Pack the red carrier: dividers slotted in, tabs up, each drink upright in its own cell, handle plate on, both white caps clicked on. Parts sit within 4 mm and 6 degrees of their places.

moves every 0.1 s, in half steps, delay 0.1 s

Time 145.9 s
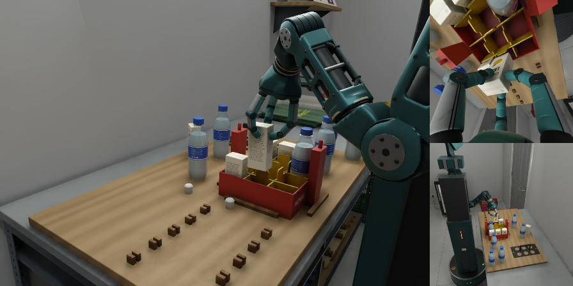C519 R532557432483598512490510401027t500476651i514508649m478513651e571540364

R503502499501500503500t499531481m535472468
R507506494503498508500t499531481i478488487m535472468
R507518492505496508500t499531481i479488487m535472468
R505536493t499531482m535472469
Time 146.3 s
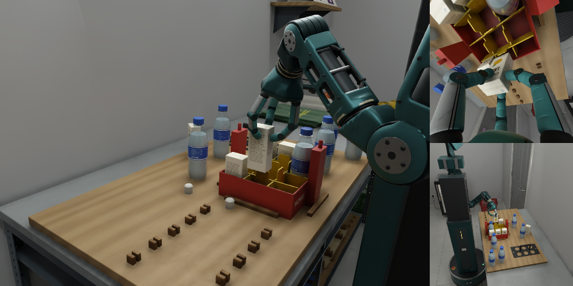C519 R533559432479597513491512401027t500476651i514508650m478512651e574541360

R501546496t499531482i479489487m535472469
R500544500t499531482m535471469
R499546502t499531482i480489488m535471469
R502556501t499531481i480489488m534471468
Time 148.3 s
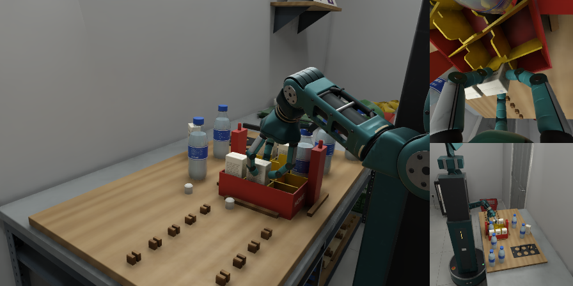C519 R533580432479597514491512401033t500473651i516509650m476514652e579542352

Rt500489501i513507502m492505501
Rt500493501i511506502m495503501
Rt500499501
R500488500
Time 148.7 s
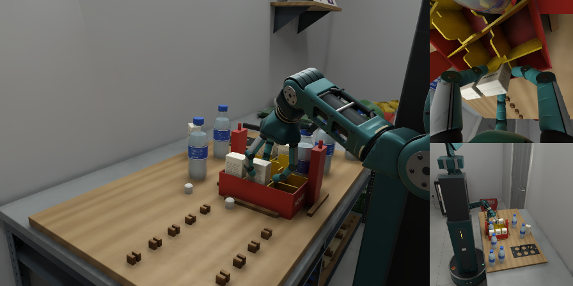C519 R533581432479597514491512401054t500463652i528516652m469518652e579542352

R500466500i502501500
R502440501501500498500
R504418501504502495500
R508406501509506488500
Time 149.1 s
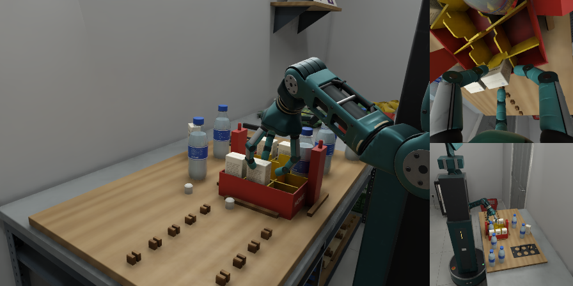C519 R534571432480597515491513401054t500465653i531518652m469518652e577542355

R513404499512510481500
R516408498512512479500
R513416499514512482500
R511438500510508487500
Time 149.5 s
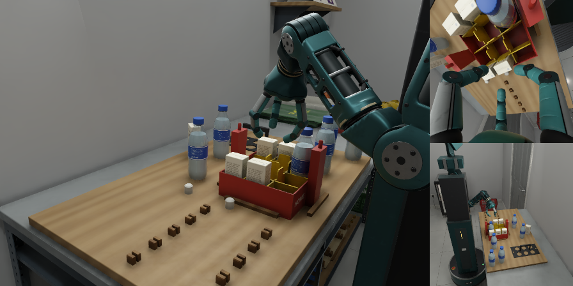C519 R537551432493597525486524404055t500465653i531518652m469518652e570541362

R504472500
hold
hold
R500500500501500498500
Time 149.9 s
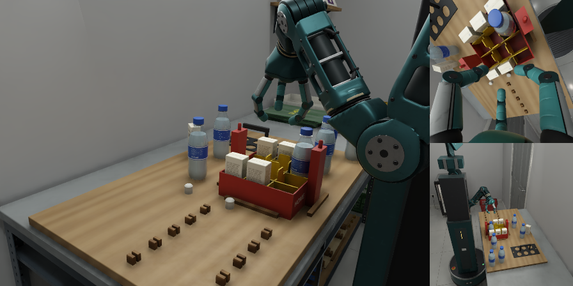C519 R538545432498596528485527405055t500465653i531518652m469518652e568540363

B495500501
R500500500500500500500 B487500501
B478500503
B470500504
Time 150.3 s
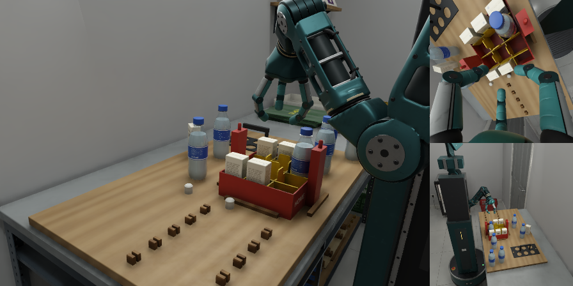C519 R540545434499596529485528405055t500465653i531518652m469518652e571540367

B461500506
B453500506
B447500507
B442499508
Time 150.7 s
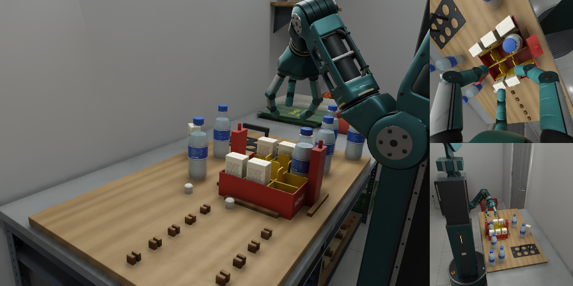C519 R550545448498596528486528405055t500465653i531518652m469518652e583540382

B437499508
B433499506
B431500506
B431499507
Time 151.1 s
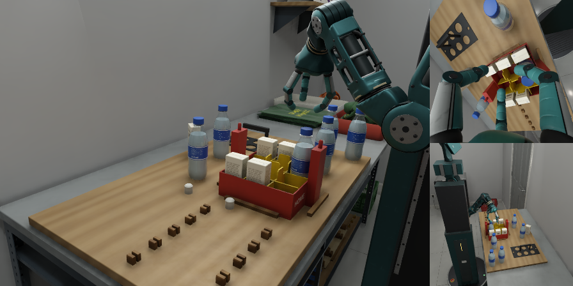C519 R565545469497596528489528405055t500465653i531518652m469518652e600540405

B431499508
B432499507
B434500506
B439500506
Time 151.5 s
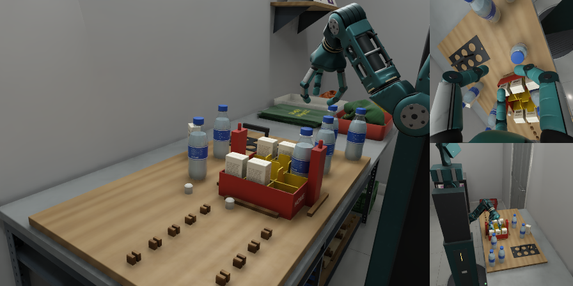C519 R580545493497596528491528404055t500465653i531518652m469518652e617540429

B444500507
B450500507
B457500505
B465500504
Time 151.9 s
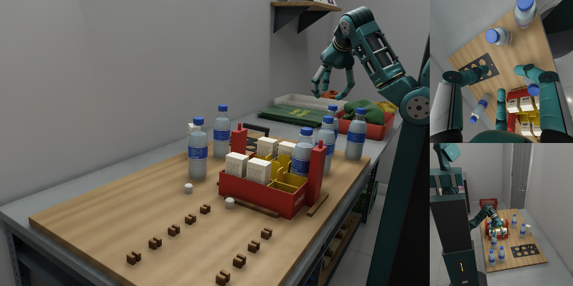C519 R593545512496596528493527404055t500465653i531518652m469518652e629540447

B472500503
B481500502
B491500501
hold
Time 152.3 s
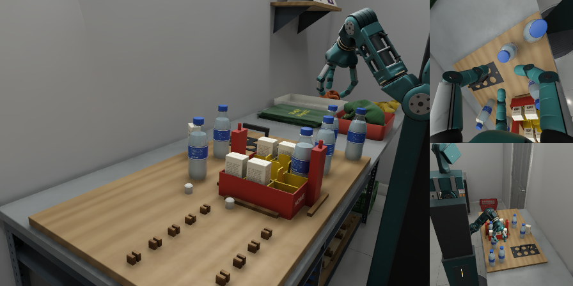C519 R598545520496596528493527404055t500465653i531518652m469518652e634540454

hold
hold
hold
hold
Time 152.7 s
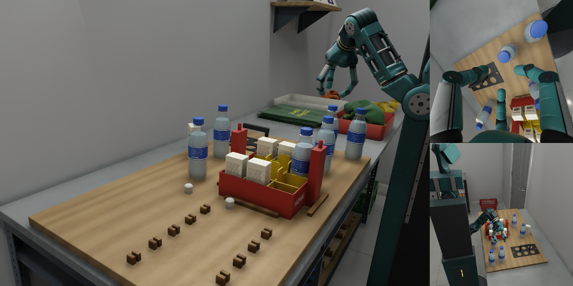C519 R597545519496596528494528404055t500465653i531518652m469518652e634540454

R515512517503502497500
R526524527507504492500
R525528525507506492500
R518526515504504495500
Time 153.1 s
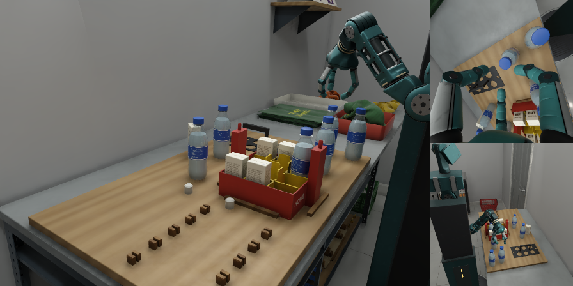C519 R601548524500595531493531405055t500465653i531518652m469518652e636541453

R509516510
R504506506501500498500
hold
hold
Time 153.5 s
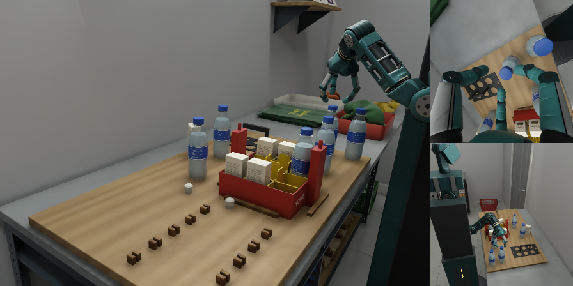C519 R603551526502595532492532406055t500465653i531518652m469518652e637541452

hold
hold
R499524497t500503500i498499500m502499500
R499546497t500505500i496498500m504498500
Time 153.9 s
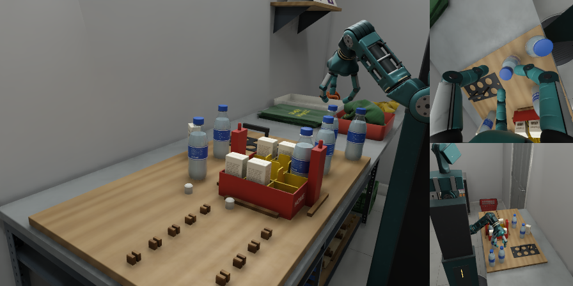C519 R603552526502595532492532406054t500465653i531518652m469518652e638541451

R500546496
R499534497502500501500t500503499i496498499m504498499
R499518497t500510497i487493496m513493496
R498506499t500502499i497499499m503499499
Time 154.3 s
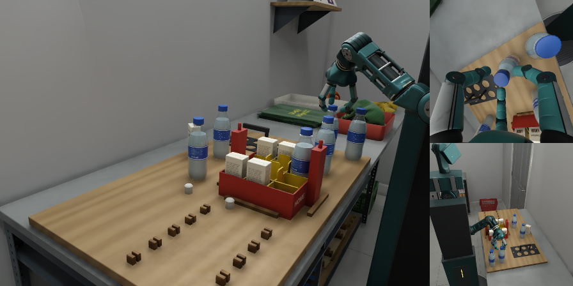C519 R603561525502595532492532406044t500470652i527515652m473515652e641542448

Rt500506499i493496498m507496498
R500500500t500495502i506503502m495503502
Rt500499501i502501502m498501502
Rt500502501i500500502m500500502
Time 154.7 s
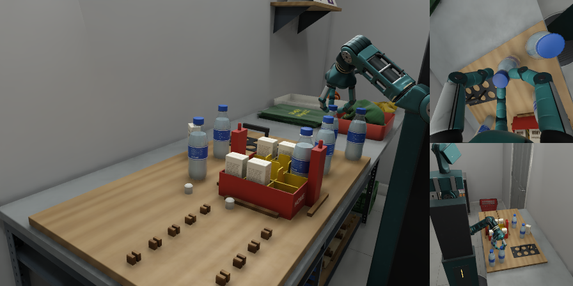C519 R602561525502595533492533406035t500473652i522513651m478513651e641542447

hold
Rt500504500i496498500m504498500
Rt500504500i496498500m504498500
Rt500504500i496498500m504498500
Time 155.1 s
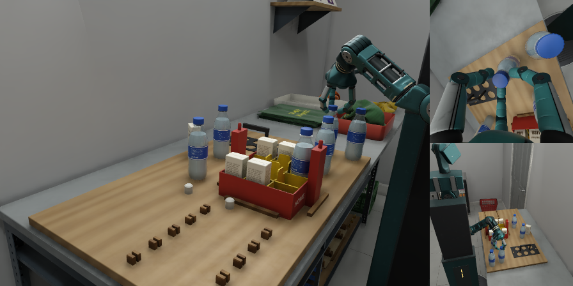C519 R602561525502595533492533406031t500477652i521512652m479512652e641542447

Rt500499500i499499500m504498500
Rt500506497i492495496m508496496
Rt500519491i477487486m523487486
Rt500525487i471483480m528484480
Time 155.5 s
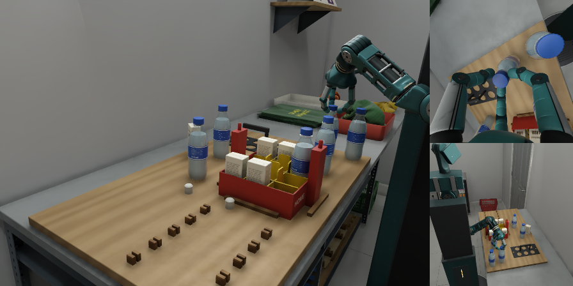C519 R602561525502595532492532406026t500479652i519511652m482510652e641542447

R500496500t500523488i472484481
R500480500m527484482
R494462498500498500500
R474450484500490500500t500522488i471483481m528484481
